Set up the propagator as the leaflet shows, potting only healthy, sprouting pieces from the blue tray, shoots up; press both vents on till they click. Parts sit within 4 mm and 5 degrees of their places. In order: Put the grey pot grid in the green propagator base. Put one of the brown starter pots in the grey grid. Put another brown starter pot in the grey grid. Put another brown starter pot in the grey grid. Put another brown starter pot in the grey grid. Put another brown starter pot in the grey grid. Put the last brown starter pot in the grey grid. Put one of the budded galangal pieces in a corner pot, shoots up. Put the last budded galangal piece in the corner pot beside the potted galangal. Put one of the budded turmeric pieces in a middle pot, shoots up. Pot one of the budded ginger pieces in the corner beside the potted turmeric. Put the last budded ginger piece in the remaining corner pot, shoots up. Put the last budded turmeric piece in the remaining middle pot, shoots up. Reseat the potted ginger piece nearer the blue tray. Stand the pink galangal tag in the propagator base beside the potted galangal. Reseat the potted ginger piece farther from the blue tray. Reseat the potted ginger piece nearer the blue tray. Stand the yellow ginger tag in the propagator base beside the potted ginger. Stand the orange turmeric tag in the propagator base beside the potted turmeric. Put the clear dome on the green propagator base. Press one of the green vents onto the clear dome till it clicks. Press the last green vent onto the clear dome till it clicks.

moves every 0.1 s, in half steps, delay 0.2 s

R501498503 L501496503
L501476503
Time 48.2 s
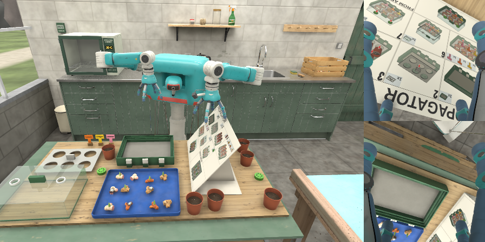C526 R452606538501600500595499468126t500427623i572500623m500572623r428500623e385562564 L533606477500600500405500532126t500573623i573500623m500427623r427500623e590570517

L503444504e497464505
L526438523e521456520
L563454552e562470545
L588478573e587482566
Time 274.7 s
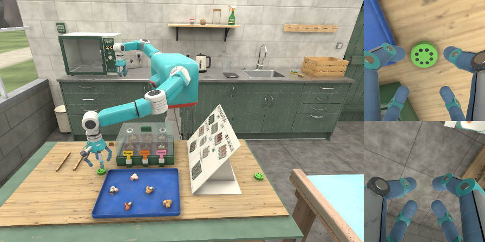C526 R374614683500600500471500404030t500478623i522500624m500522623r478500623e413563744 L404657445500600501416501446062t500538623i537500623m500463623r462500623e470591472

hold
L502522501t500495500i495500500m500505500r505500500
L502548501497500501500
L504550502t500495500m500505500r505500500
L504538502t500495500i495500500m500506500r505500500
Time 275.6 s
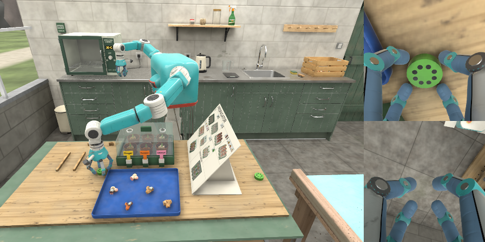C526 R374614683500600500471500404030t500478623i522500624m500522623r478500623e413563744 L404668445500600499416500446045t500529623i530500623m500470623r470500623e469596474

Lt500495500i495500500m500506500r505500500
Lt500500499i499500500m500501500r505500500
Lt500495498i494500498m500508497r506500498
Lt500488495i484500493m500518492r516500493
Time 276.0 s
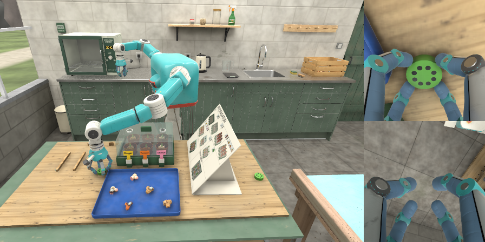C526 R374614683500600500471500404030t500478623i522500624m500522623r478500623e413563744 L404668445500600499416499446038t500526624i527500624m500474624r474500624e469596474

Lt500482493i476500489m500525488r523500489
Lt500486494i481500492m500520491r518500492
hold
hold
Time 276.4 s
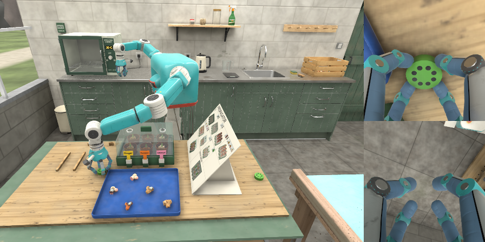C526 R374614683500600500471500404030t500478623i522500624m500522623r478500623e413563744 L404668445500600499416500446036t500525623i525500623m500475623r476500623e469596474

L502462501t500486494i481500492m500520491r519500492
L504424502
L507394508500502500500t500485494i480500492m500521491r520500491
L513380518500504500500i480500491m500522490
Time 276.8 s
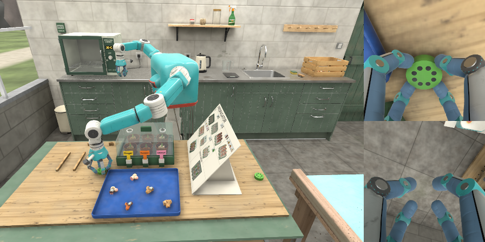C526 R374614683500600500471500404030t500478623i522500624m500522623r478500623e413563744 L404663446500600499416499446036t500525623i525500623m500475623r476500623e470592472

L520376529500506500500i479500491r520500490
L530384541502508501500t500483492i477500489m500525488r523500488
L541396559502510501500t500481491i475500488m500527486r525500487
L551410573500508500500
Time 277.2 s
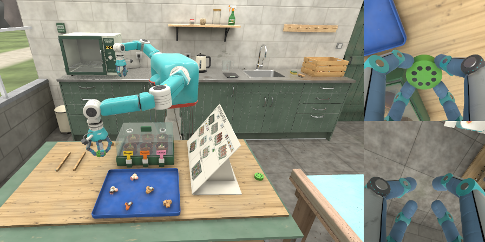C526 R374614683500600500471500404030t500478623i522500624m500522623r478500623e413563744 L408638451500600499414499449036t500525623i525500623m500475623r476500623e479579469

L561430588501508498500
L566446597503508499500
L564460596503508499500
L561470588503508499500
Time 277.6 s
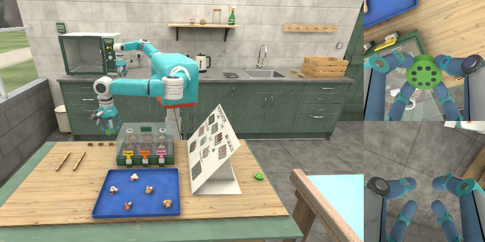C526 R374614683500600500471500404030t500478623i522500624m500522623r478500623e413563744 L419620468499600499411499455035t500525623i525500623m500476623r476500623e494569468

L548488567503506499500
L530504546
L514506524
hold
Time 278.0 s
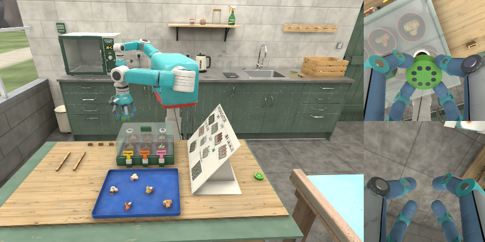C526 R374614683500600500471500404030t500478623i522500624m500522623r478500623e413563744 L431616485499600499409499459035t500525623i525500623m500476623r476500623e502564470

hold
hold
L499520497506500494500
L496544495511498488500
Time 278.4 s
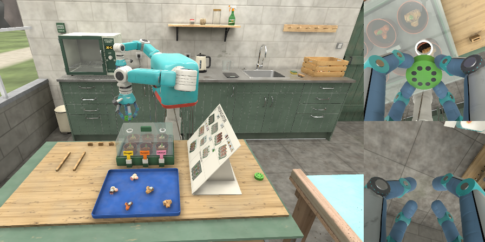C526 R374614683500600500471500404030t500478623i522500624m500522623r478500623e413563744 L432616487499600500409499459035t500525623i525500623m500476623r476500623e502564470

L493556492514496483500e467526493
L493558492514496483500
L497546496511498488500
L501532498506500494500
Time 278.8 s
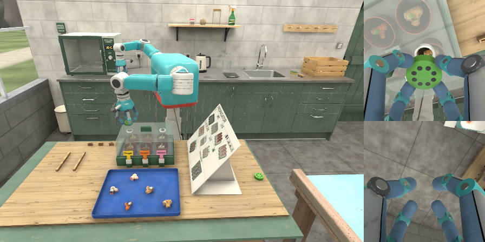C526 R374614683500600500471500404030t500478623i522500624m500522623r478500623e413563744 L431626485509599508410512458035t500525623i525500623m500476623r476500623e496569468

L504516502501500498500
L504504505
L506498506493500508500
L506498506485500515500
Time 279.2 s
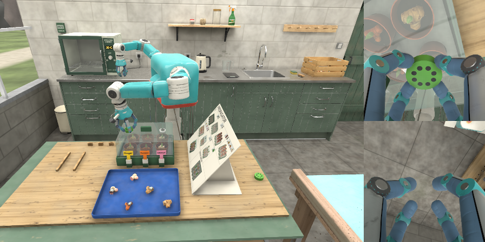C526 R374614683500600500471500404030t500478623i522500624m500522623r478500623e413563744 L431633485514598513411518458035t500525623i525500623m500476623r476500623e494572468

L507498504483500518500m501527486
L505500503484500516500m501527486
L504502502490500510500m501527486
Lm501527486
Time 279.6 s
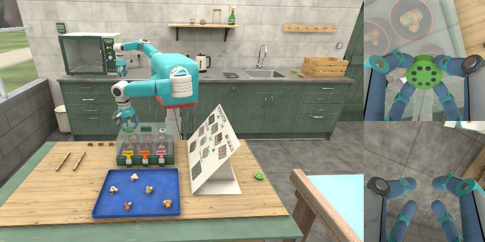C526 R374614683500600500471500404030t500478623i522500624m500522623r478500623e413563744 L432633486503600502410504457035t500525623i525500623m500476623r476500623e500569469

L500500500m501527486
L500498500m501527486
Lm502527486
Lm502527486
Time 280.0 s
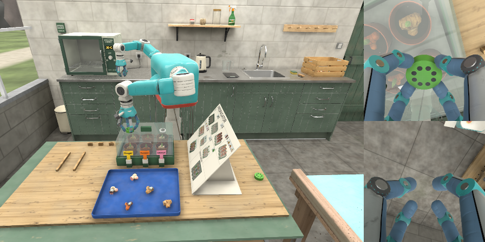C526 R374614683500600500471500404030t500478623i522500624m500522623r478500623e413563744 L432634486500600499410500457035t500524623i525500623m500476623r476500623e500569469

Li475500487m502527486
L502502501m502527486
L502508501m502527486
L502510501i475500488m502527487
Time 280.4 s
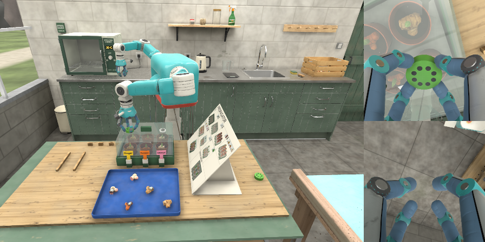C526 R374614683500600500471500404030t500478623i522500624m500522623r478500623e413563744 L432634486500600499410500457035t500524623i525500622m500476623r476500623e500569469

L502514501m502526487
L502518501m502526487r524500488
L502520501t500482492m502526487
hold
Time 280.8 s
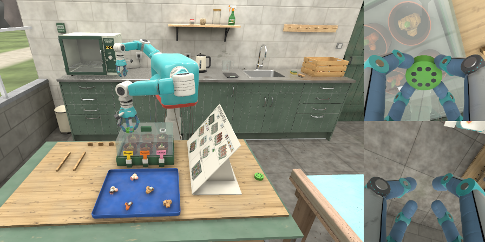C526 R374614683500600500471500404030t500478623i522500624m500522623r478500623e413563744 L432634486500600499410499457035t500524623i525500622m500476623r476500622e500569469

hold
L500506500t500486494i481500492m500521491r519500492
L500498500t500495498i493500498m500507498r507500498
L500498500t500501500i501500500m500499500r499500500
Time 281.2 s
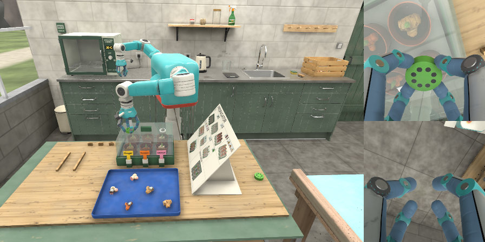C526 R374614683500600500471500404030t500478623i522500624m500522623r478500623e413563744 L432634486500600499410499457035t500524623i525500622m500476623r476500622e500569469

L501492498t500502500i502500500m500498500r498500500
L506470494t500503500i503500500m500497500r497500500
L512446486t500504500i503500500m500497500r497500500
L530446466502500501500t500510500i510500500m500489500r489500500
